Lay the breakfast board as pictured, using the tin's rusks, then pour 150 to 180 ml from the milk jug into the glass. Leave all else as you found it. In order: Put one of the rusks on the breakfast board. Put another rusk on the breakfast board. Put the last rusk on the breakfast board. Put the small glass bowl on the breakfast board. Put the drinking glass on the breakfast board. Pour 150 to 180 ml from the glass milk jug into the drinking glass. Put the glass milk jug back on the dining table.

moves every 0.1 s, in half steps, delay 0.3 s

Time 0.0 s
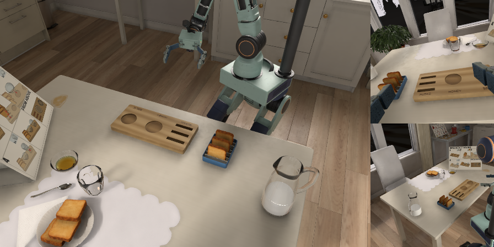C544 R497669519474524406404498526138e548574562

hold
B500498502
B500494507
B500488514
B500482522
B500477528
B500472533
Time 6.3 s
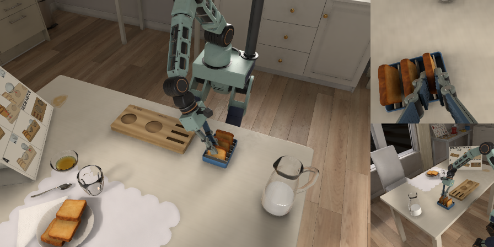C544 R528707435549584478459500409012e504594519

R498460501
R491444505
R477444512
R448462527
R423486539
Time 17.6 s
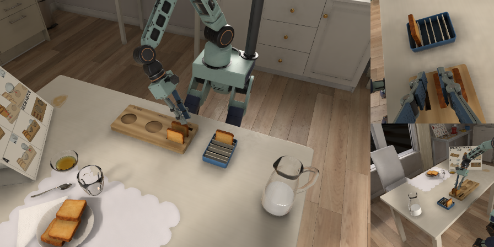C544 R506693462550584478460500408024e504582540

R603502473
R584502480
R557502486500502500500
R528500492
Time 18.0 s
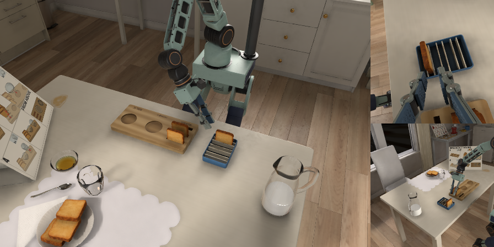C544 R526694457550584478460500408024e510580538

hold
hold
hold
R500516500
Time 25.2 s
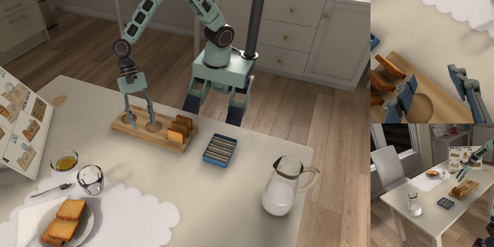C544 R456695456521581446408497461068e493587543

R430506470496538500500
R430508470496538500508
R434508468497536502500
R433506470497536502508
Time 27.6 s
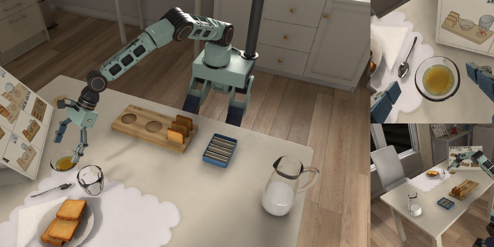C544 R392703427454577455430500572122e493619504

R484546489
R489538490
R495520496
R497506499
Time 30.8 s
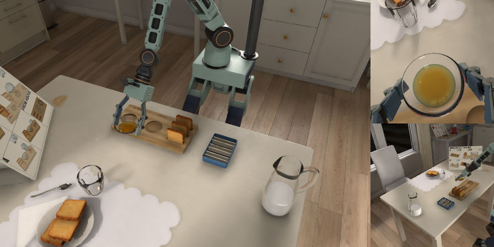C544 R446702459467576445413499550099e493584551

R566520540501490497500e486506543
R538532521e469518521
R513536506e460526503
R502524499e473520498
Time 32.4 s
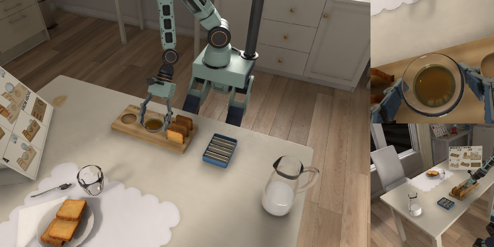C544 R467711472474577441409500541099e484588567

hold
R500496500
hold
hold
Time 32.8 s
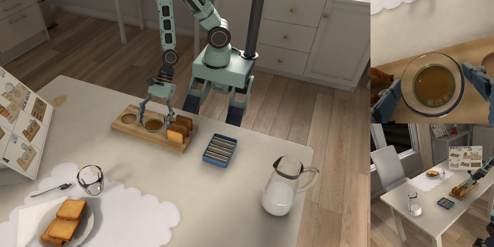C544 R467711472474577442409500541111e484588567

hold
R500480500
R499458498
R499438494
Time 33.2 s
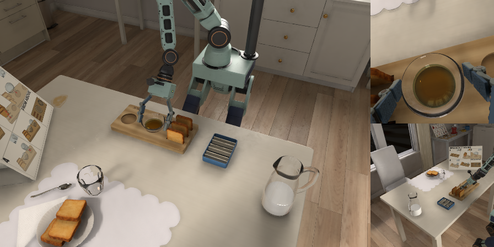C544 R467711472474577442409500541111e484588567

R492434486
R476450461500502500500
R459470436500506500500
R452484424500506500500
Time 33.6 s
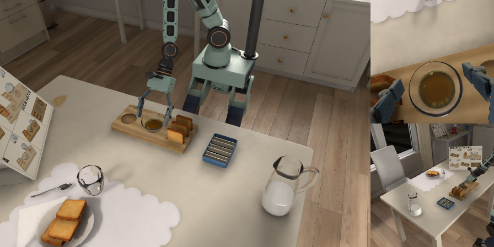C544 R466700471474577442409500541111e498579567

R457490428500506500500
R456496431500506500500
R457496433
R457496433499506503497
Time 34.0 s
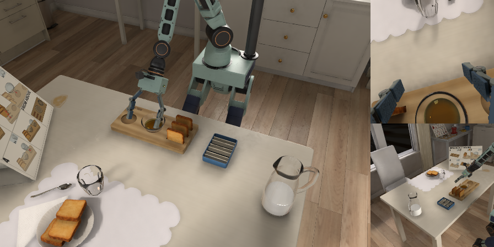C544 R457696456472577443410501544111e504578551

R453496426499508503500e521528415
R449496419501506502500e520536409
R444496415501506502500e517546408
R445496412501508502500e512554411
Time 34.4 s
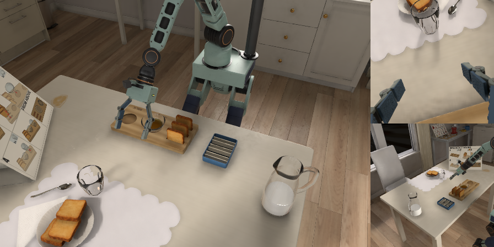C544 R448695441470577444412500548108e508583533

R446498414501508502500e506562417
R446496414498508501500
R445498416498508501500
R446498418498508501500
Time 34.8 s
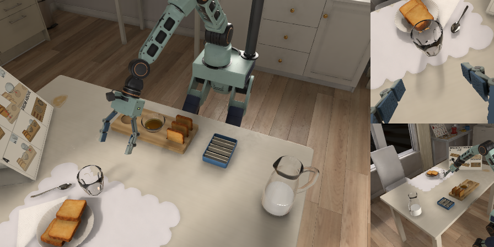C544 R436694422467578447415500552108e511594514

R455500434
R469500456498504501500
R480500479
hold
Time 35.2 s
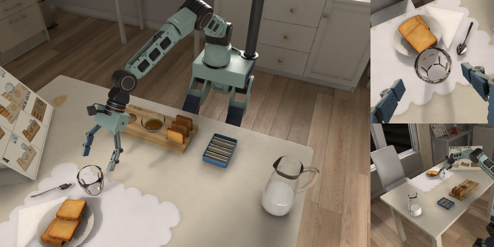C544 R427693406465578448417500556108e510607503

hold
hold
R495518496
R490538492500500500497
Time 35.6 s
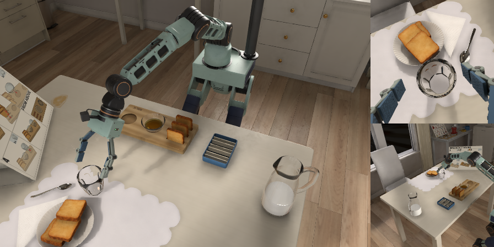C544 R424693402464578448418500557108e508615498

R487552489
R486554488500500500496
R488548488
R492536491
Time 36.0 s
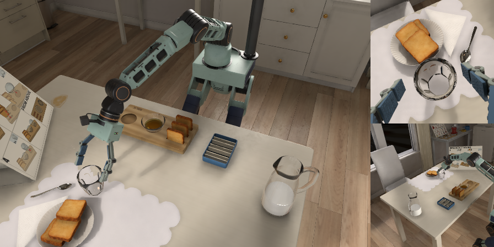C544 R422700401464578448418500557105e506619497

R495518496
hold
hold
R500500500500500500473
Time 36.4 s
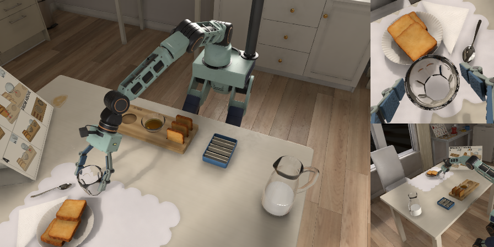C544 R420708399464578448418500557104e503625495

hold
hold
hold
hold
hold
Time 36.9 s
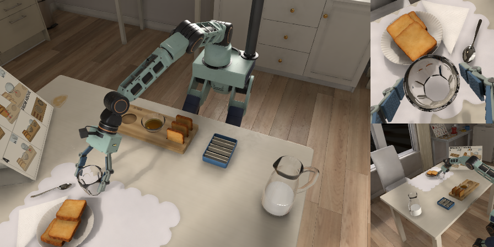C544 R420708399464578448418500557097e503626495

hold
hold
R500480500
R501460502
R502440508
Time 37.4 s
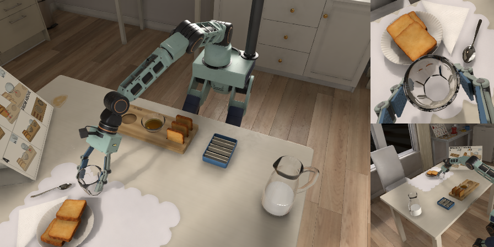C544 R420708399464578448418500557081e503626495

R506438522
R512454551
R517476578
R521490597
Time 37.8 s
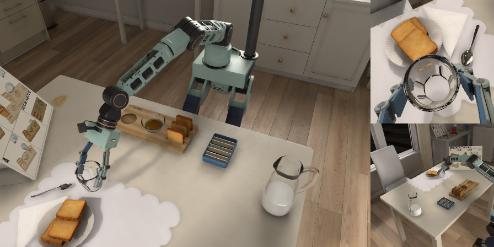C544 R420699400464578448418500557081e505619497

R523496603502502499500
R523498603
R522500601
R521498604
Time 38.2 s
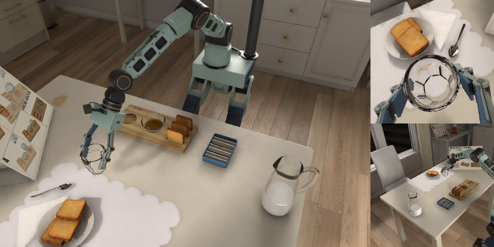C544 R424694417464577448418500557081e508600509

R521498600
R522498601502502499500
R521500604
R522498601
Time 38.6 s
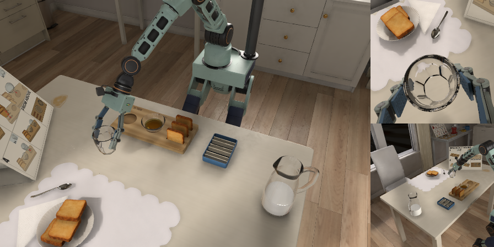C544 R429694439463577448418499558081e508587526

R521500600
R518500592
R516500584
R515504575
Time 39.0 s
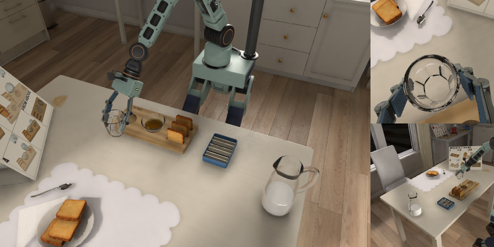C544 R434693461462577449419499558081e506579545

R513510564499502498500
R511516557
R509524541e460516569
R504530519e453522542
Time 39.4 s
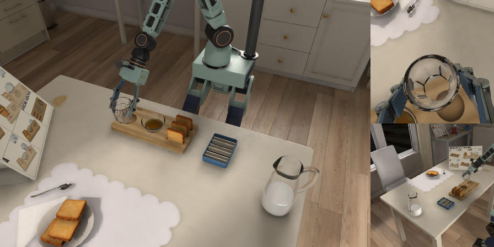C544 R437693478463578449419499558081e504577562

R503526501e460522522
hold
R500500500
hold
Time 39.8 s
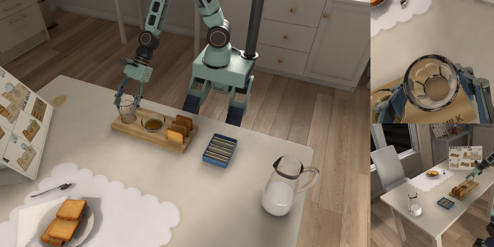C544 R439699485463578449419500559081e495581573

hold
R501502502
R502504503
R502508503
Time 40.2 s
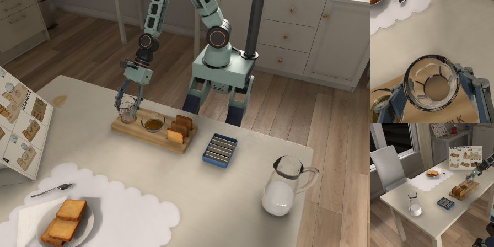C544 R439700485463578449419500559081e494581573

R501508502
R500510500
R500508500
R500508500
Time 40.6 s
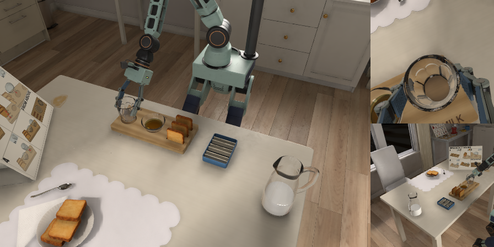C544 R439701485463578449419500559081e493582574

R501508502500500500516
R500508500
hold
hold
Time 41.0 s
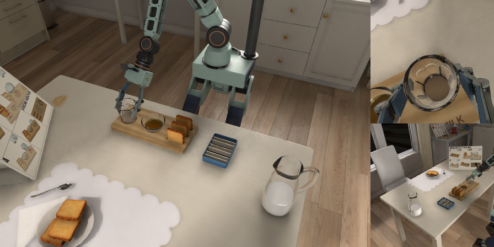C544 R439703485463578449419500559082e489584576

hold
hold
R501478502
R503456501
R512438493
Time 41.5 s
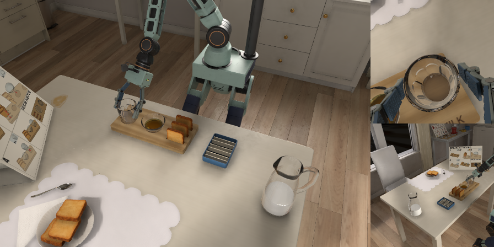C544 R439704485463578449419500559098e489585576

R526436484500502500500
R553446468499504503500
R580468454498506504500
R589486451497506502500
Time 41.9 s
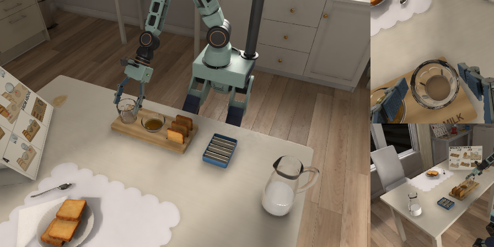C544 R440694485463578449419500559098e507575568

R593490449497506502500
R593490446497506502500
R595490445497506502500
R596490447495504503500e515500486
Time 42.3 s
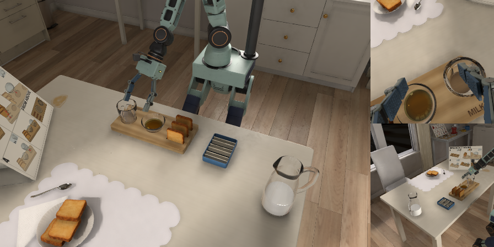C544 R457687476459576449422500563098e519571563

R593492449495502503500
R593494449492498502500
R593496446490496503503
R592498447490494503500
